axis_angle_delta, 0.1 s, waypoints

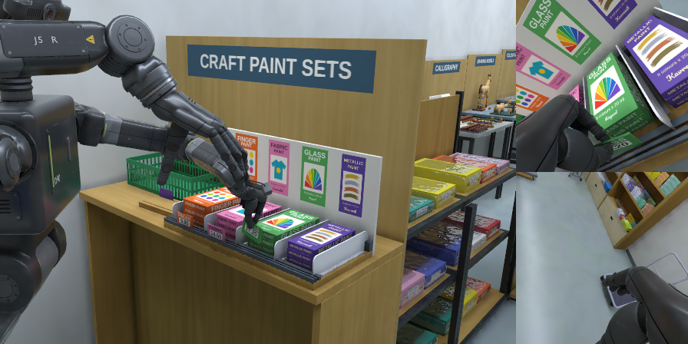R 384 -328 404, 0 0 -100, 100 0 0, 96, tips 15 -12 123, 21 106 124, 4 106 125, -13 107 122, -28 104 102. L 503 216 116, -8 17 -98, -64 -76 -8, 0, tips 15 -38 124, 17 -51 125, 6 -45 62, -10 -43 56, -22 -42 51. Base. Camera 415 -1066 613, 8 96 -26, 100 -7 2

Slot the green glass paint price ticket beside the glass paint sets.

right position: -0.1 0.1 0.0; rotation: -0.92 0.37 0.11 0.1; thumb: 0.0 0.0 0.0
left position: 0.1 -0.6 -1.7; rotation: 0.13 0.02 0.99 3.4; thumb: 0.1 -1.1 -0.4; index: 0.2 1.1 -0.4; middle: 0.0 0.1 0.1; ring: 0.0 0.0 0.0; little: 0.1 0.1 0.1
base: 0.0 0.0 0.0
